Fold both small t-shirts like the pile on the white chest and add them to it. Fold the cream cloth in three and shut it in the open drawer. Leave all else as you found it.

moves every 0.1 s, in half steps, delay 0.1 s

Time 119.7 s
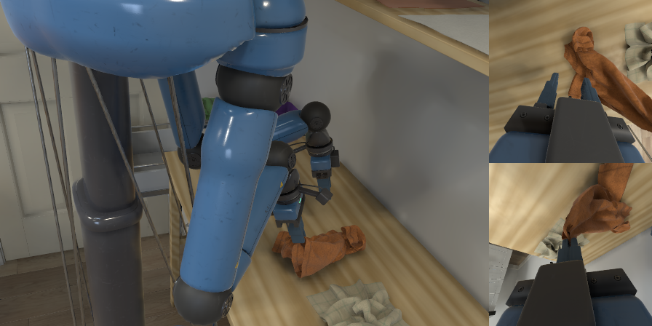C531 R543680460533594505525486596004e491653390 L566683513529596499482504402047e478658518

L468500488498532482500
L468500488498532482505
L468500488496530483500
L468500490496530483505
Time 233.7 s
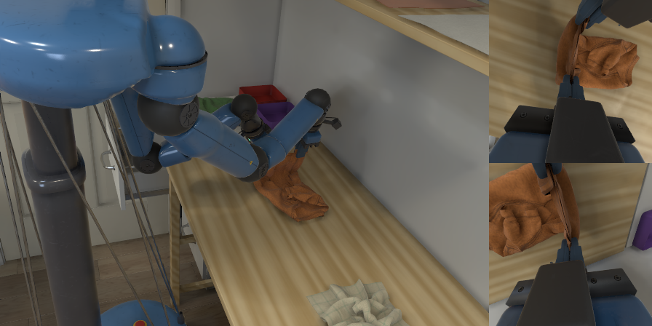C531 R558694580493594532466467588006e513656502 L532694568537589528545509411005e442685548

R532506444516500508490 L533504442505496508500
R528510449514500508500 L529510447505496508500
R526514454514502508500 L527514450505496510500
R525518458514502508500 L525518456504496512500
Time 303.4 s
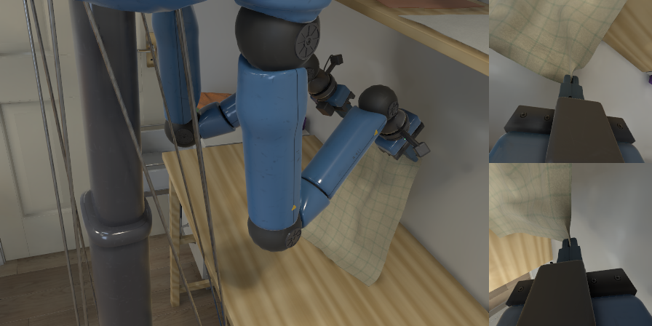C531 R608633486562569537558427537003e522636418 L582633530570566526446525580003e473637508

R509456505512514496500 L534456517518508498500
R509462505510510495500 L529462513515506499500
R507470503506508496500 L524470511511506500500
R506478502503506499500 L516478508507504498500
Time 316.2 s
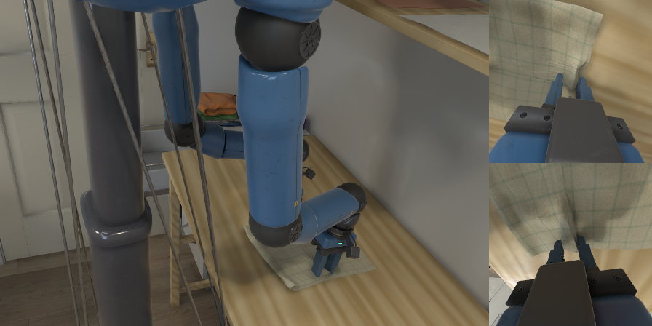C531 R565719474487599496591514540030e522636420 L540718524492599492453503588032e471637508

R518484509500500500503 L495484518
R518478509499500497500 L504476517504492500500
R518472509500500496500 L511470515507484498504
R520466510502500494500 L518462515507476498500
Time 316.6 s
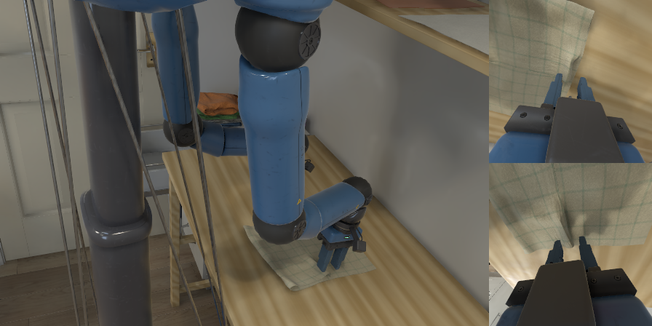C531 R569715476488599495591513540033e524635422 L540714528493600493450502586036e471637508

R524464509501500492500 L520460516508472497500
R515476506 L514474509505480498500
R505492504500500500503 L503492503
R500500500
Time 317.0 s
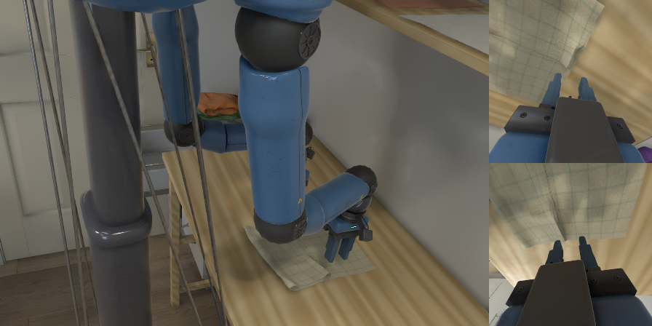C531 R572709478492600496591509540033e524635422 L544707531495600497437499577036e471637509

R500500500500500500500
hold
hold
hold
hold
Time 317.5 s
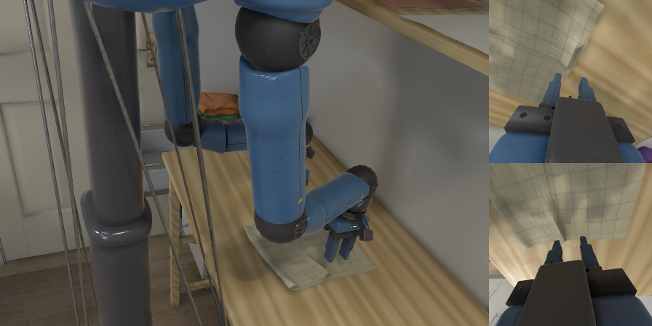C531 R572709478491600496591509540036e524635422 L543707531495600497437499577036e471637509

R509492504501500498500 L513492505502486501500
R521486508 L524484509504470500500
R526488510501500498500 L529488509503464499500
R524494509501500498503 L531496508502464501503
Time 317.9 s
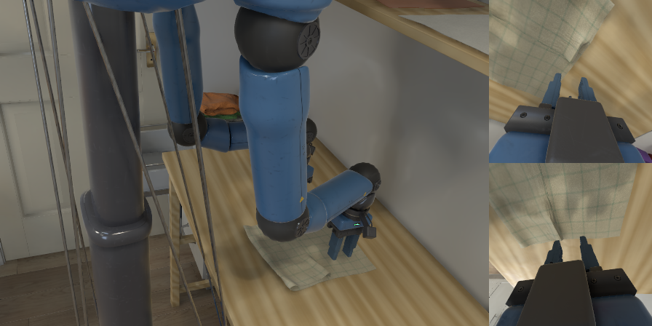C531 R575707479493600496591508540036e525635423 L547705532496600498426498567036e473637509

R522498509501500498500 L531498508502464501500
R524498509501500498500 L530498505501466498500
R524496509501500498500 L528498504501466498500
R523496507501500498504 L529498507502466501500
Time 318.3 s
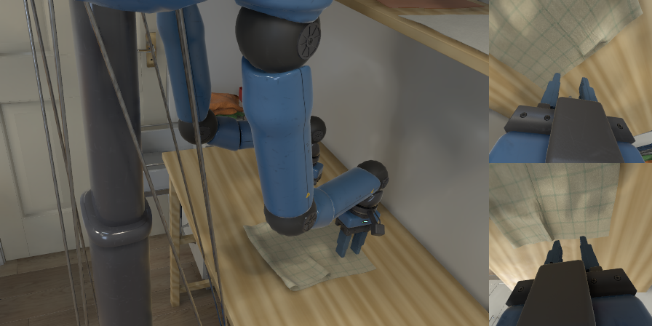C531 R581706481494600497591507540039e529634426 L554705533497600497410498544039e479636511

R522498509501500498500 L529498507502466501500
R522498509501500498500 L529498507502464501500
R522496509501500498500 L529498507502464501500
R524496509501500498500 L529498507503466499503
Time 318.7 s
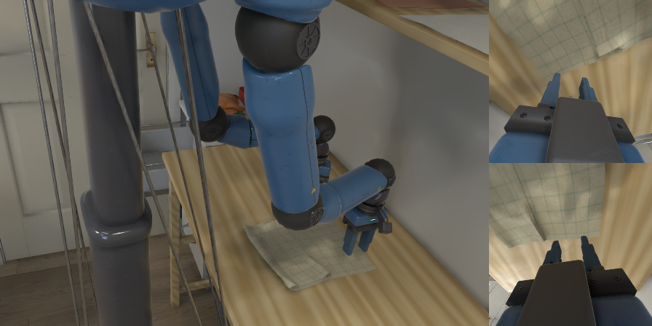C531 R586706483495600497591506540040e532632429 L561705535496600498402497518039e486635513

R523498507501500498500 L529498507501466498500
R522496509501500496503 L529498507500466500504
R522498509 L529498507502464501500
R524496509 L529498507503464499500
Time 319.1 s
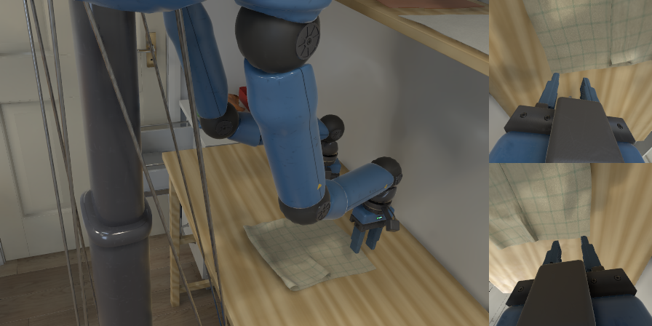C531 R591705484497600498592504540040e536631431 L567705536497600498400497491043e492633515

R522496509503500499500 L529498507503466499500
R522498509 L529498507502468501500
R517498506501500498500 L522498504500474500500
R511498504 L514498503501482498500
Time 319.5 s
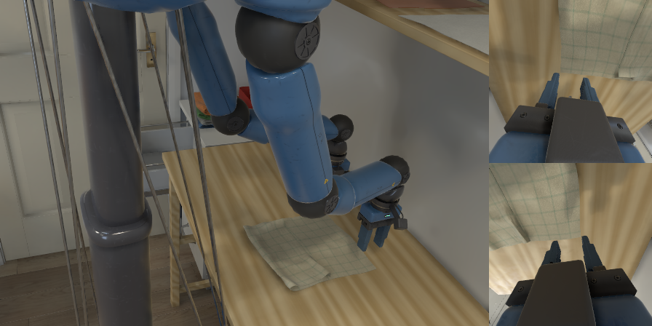C531 R596705486497600499592503540043e540629434 L574704538498600499406497466043e499631516

R506498502 L506500502500490500500
L502498501
hold
hold
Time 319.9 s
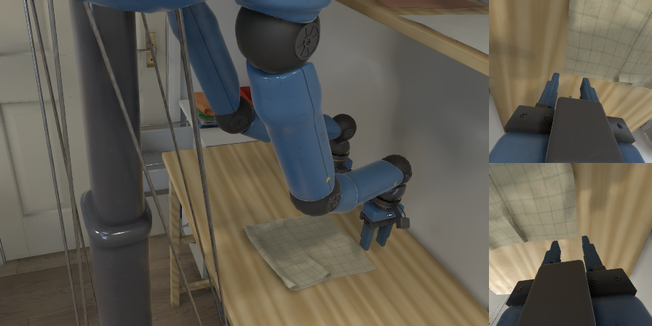C531 R597705487498600499592502540043e541628435 L575704538498600499409497460043e501630517

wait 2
R500516500500502500500 L500516500
R503534499500506500500 L502534501
R504550500500508500500 L504550501
R504558500500506500500 L503558503
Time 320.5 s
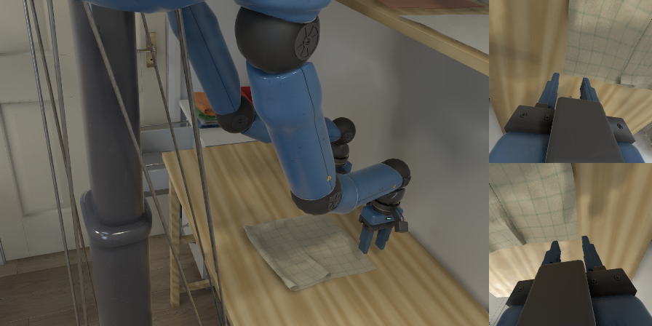C531 R598708487498600499592502538043e542627436 L575708538498600499408497460043e502630517

R503548499500504500500 L503550503
R502534501 L502534501501500498500
R500522500 L500520500
R498512499 L498514499
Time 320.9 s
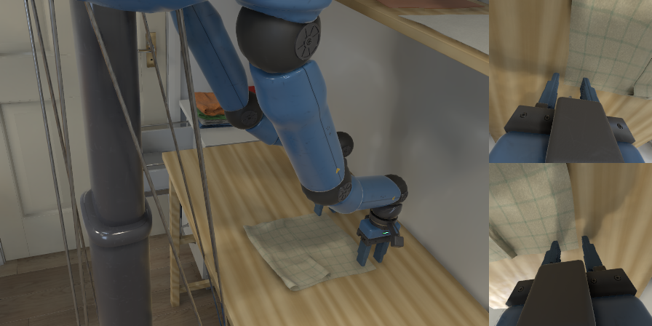C531 R599719487497600499594503535043e547624440 L576719539498600499408498460043e507627519

R498510499 L498510499
R498510499501500498495 L500510500500500500495
R498506499 L498506499
R496506499500500500489 L494504498500500500490
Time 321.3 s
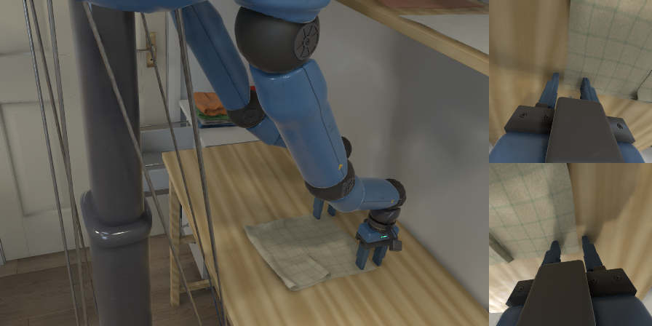C531 R598722487498600499594502535043e548623441 L576722539498600499408498460043e509626519

R494506498 L495504496
R491506496499500502485 L495504496500500500493
R493506497 L494504498
R494506498500500500493 L494504498500500500493
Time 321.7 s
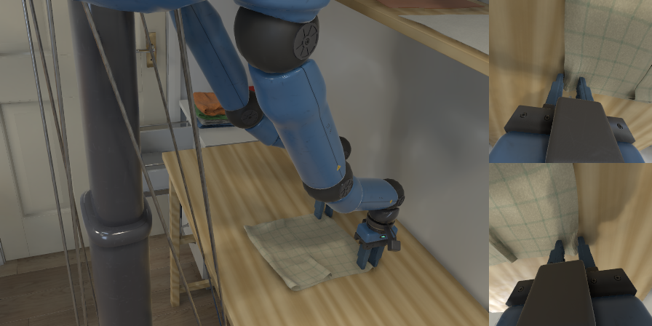C531 R597722486498600499594502535028e547624441 L575722538498600499408498460027e508627519

R493506497 L493504497
R493506495501500498495 L493504497500500500496
R491506495 L493504497
R493506497500500500495 L493504497500500500494
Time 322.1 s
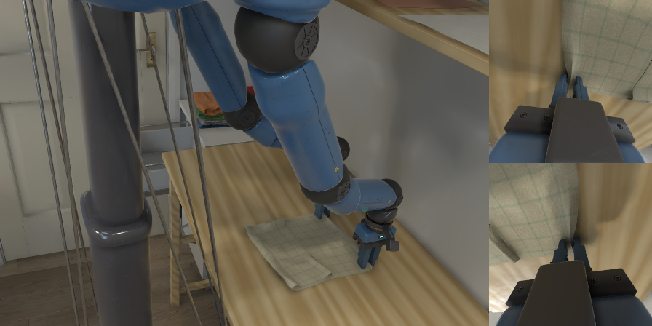C531 R596721486498600499594502535016e545625439 L574722538498600499408498460016e506628518

R491506495 L493504497
R493506495501500503495 L493506497500500500495
R489506494501500503495 L491504496499500502495
R489506494500500500500 L489504494
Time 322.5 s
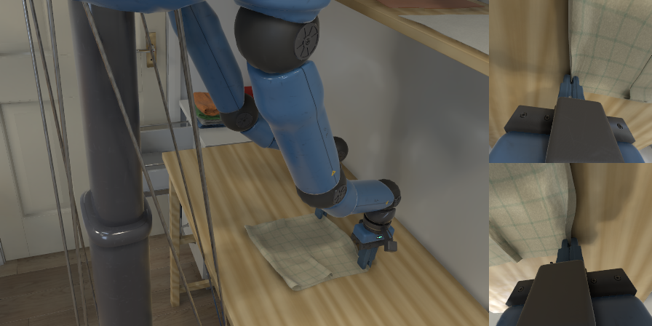C531 R595721485498600499594502535004e544626438 L573722537499600500408499460003e504629518

L491504495
hold
hold
hold
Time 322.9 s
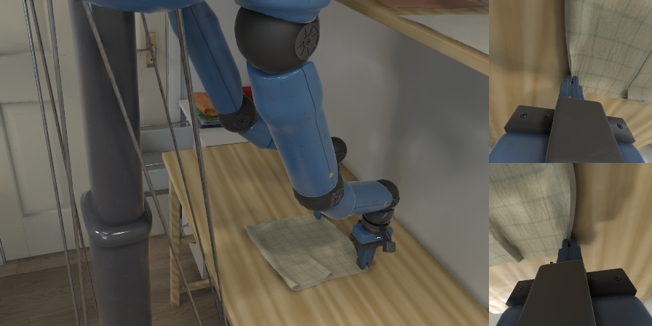C531 R594721485499600499594501535003e543627437 L572722537498600499408498460003e503629517

R494494498503500499500 L496492499500500496500
R493482497504500495500 L493480497501500492500
R491472496505498493500 L491470496504500491500
R488466493505498491500 L487466495504498491500
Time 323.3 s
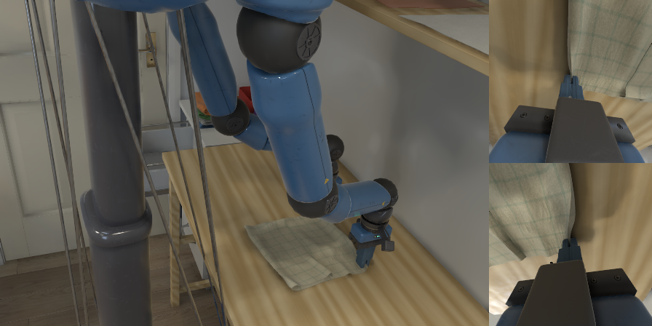C531 R593719485501600501594499535003e539629434 L571719537502600500409502460003e499631516

R484466492507500492500 L481468493504498491500
R479468492507500492500 L480468490504500491500
R476470491507498492500 L476470489502500488500
R470470489505498491500 L471472487502498488500
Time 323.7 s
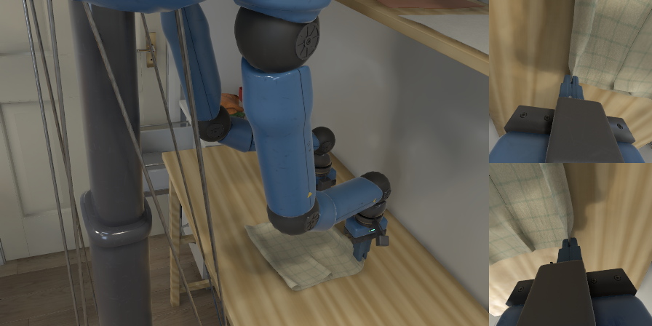C531 R589711483508599507593491536003e530633427 L567711535510599503409510459003e488634513

R465472485505500491500 L463472486504498489500
R461474483508500490500 L459472484504500489500
R457476484508498490500 L456478481502500488500
R456480481508498490500 L454482480502498488500
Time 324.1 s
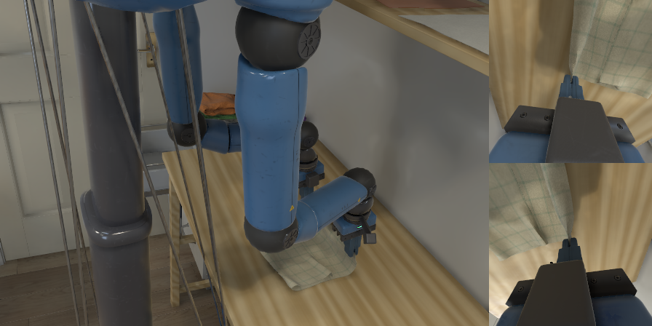C531 R581705480515598512592482536003e519636417 L559705532519598505411519459003e473637509

R454486480508498490500 L452486480504498489500
R450490481507498492500 L450490479504498489500
R450494481507500492500 L448494478505498487500
R452498480508500490500 L448498478503500486500
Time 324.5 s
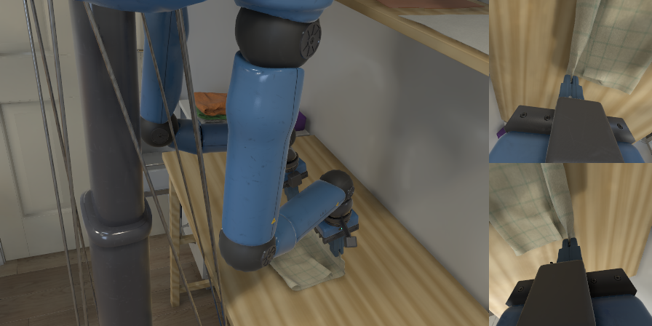C531 R570702476521596518590473536003e509637405 L548702527528596509414529458003e456636505

R452504480508498490500 L450504479502500488500
R454508480508498490500 L452508480504498489500
R458514482508498490500 L456512481504498489500
R461518485508498490500 L459518484502500488500
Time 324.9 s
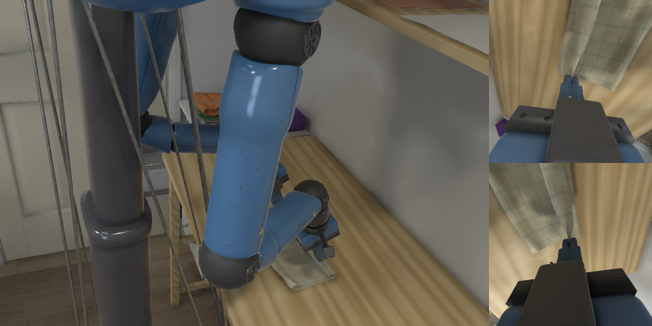C531 R560703471529593524587464535003e501635393 L536703522536592512417538458003e440632503

R464520487507500492500 L464522487502500488500
R468522488507500492500 L467524485504498489500
R474526490507498492500 L473524487504498489500
R478528491505498491500 L478526491502500488500
